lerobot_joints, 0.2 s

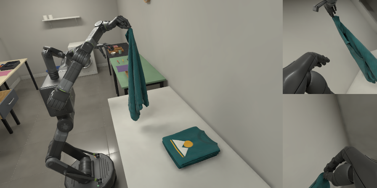R joints 140 -8 -101 41 -142 90 -116, 570 -75 1650, 68 -56 -47, 37 -30 88, 0, tips 16 37 125, 21 50 126, 8 48 125, -11 42 119, -28 49 109. L joints -3 103 32 108 142 -37 -27, 426 278 1394, 47 -47 -74, -53 52 -67, 96, tips 15 12 123, 21 -106 124, 4 -106 125, -13 -107 122, -28 -104 102. Torso joints 385. Base. Camera 317 -1280 1817, 21 84 -50, 96 -28 -7
{"right_j1.pos": 139.8, "right_j2.pos": -7.8, "right_j3.pos": -101.5, "right_j4.pos": 40.6, "right_j5.pos": -142.1, "right_j6.pos": 89.5, "right_j7.pos": -115.7, "right_grip.pos": 0, "right_thumb_x.pos": 16.0, "right_thumb_y.pos": 37.1, "right_thumb_z.pos": 125.5, "right_index_x.pos": 21.4, "right_index_y.pos": 49.8, "right_index_z.pos": 125.5, "right_middle_x.pos": 7.8, "right_middle_y.pos": 48.3, "right_middle_z.pos": 125.3, "right_ring_x.pos": -11.3, "right_ring_y.pos": 42.5, "right_ring_z.pos": 119.2, "right_little_x.pos": -28.0, "right_little_y.pos": 48.7, "right_little_z.pos": 109.1, "left_j1.pos": -3.0, "left_j2.pos": 103.1, "left_j3.pos": 32.0, "left_j4.pos": 108.3, "left_j5.pos": 142.2, "left_j6.pos": -37.5, "left_j7.pos": -27.4, "left_grip.pos": 100, "left_thumb_x.pos": 15.0, "left_thumb_y.pos": 12.0, "left_thumb_z.pos": 123.1, "left_index_x.pos": 21.1, "left_index_y.pos": -105.7, "left_index_z.pos": 124.2, "left_middle_x.pos": 4.0, "left_middle_y.pos": -106.2, "left_middle_z.pos": 125.3, "left_ring_x.pos": -12.6, "left_ring_y.pos": -106.9, "left_ring_z.pos": 121.5, "left_little_x.pos": -28.2, "left_little_y.pos": -104.4, "left_little_z.pos": 102.2, "t1.pos": 385.4, "forward.pos": 0.0, "left.pos": 0.0, "turn_left.pos": 0.0}

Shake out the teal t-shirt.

{"right_j1.pos": 139.8, "right_j2.pos": -7.8, "right_j3.pos": -101.5, "right_j4.pos": 40.5, "right_j5.pos": -142.1, "right_j6.pos": 89.5, "right_j7.pos": -115.7, "right_grip.pos": 0, "right_thumb_x.pos": 20.1, "right_thumb_y.pos": 79.0, "right_thumb_z.pos": 102.3, "right_index_x.pos": 18.4, "right_index_y.pos": 26.5, "right_index_z.pos": 113.7, "right_middle_x.pos": 4.7, "right_middle_y.pos": 37.3, "right_middle_z.pos": 119.3, "right_ring_x.pos": -11.3, "right_ring_y.pos": 42.3, "right_ring_z.pos": 119.1, "right_little_x.pos": -27.9, "right_little_y.pos": 49.1, "right_little_z.pos": 109.0, "left_j1.pos": -3.0, "left_j2.pos": 103.0, "left_j3.pos": 32.0, "left_j4.pos": 108.3, "left_j5.pos": 142.2, "left_j6.pos": -37.5, "left_j7.pos": -27.4, "left_grip.pos": 100, "left_thumb_x.pos": 15.0, "left_thumb_y.pos": 12.0, "left_thumb_z.pos": 123.1, "left_index_x.pos": 21.1, "left_index_y.pos": -105.6, "left_index_z.pos": 124.2, "left_middle_x.pos": 4.0, "left_middle_y.pos": -106.2, "left_middle_z.pos": 125.3, "left_ring_x.pos": -12.6, "left_ring_y.pos": -106.9, "left_ring_z.pos": 121.5, "left_little_x.pos": -28.2, "left_little_y.pos": -104.4, "left_little_z.pos": 102.2, "t1.pos": 385.5, "forward.pos": 0.0, "left.pos": -0.1, "turn_left.pos": 0.0}
